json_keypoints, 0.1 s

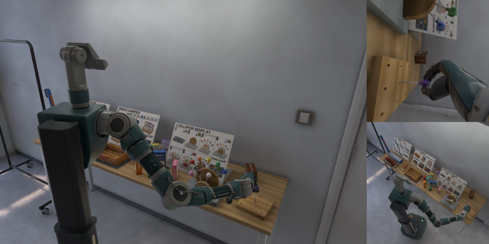R 317 -743 116, 42 -66 -63, 90 40 17, 18, tips 15 29 124, 23 62 125, 7 63 125, -10 40 59, -21 40 53. Base. Camera -787 -573 884, 92 17 -36, 18 -98 1
{"arm": {"points": [266.9, -664.2, 191.4, 299.7, -750.9, 112.9, 334.0, -735.5, 119.5], "thumb": [15.2, 29.3, 124.0], "index": [23.3, 62.2, 125.1], "middle": [6.6, 62.7, 125.4], "ring": [-9.6, 40.3, 58.9], "little": [-21.2, 40.1, 52.9]}, "base": [0.0, 0.0, 0.000]}

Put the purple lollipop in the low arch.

{"arm": {"points": [262.4, -645.6, 212.2, 307.3, -719.7, 128.4, 327.3, -710.8, 134.3], "thumb": [15.9, 39.3, 121.0], "index": [22.5, 57.6, 123.8], "middle": [6.2, 55.5, 122.3], "ring": [-9.7, 41.2, 57.2], "little": [-21.2, 41.0, 51.6]}, "base": [0.2, 0.2, 0.000]}
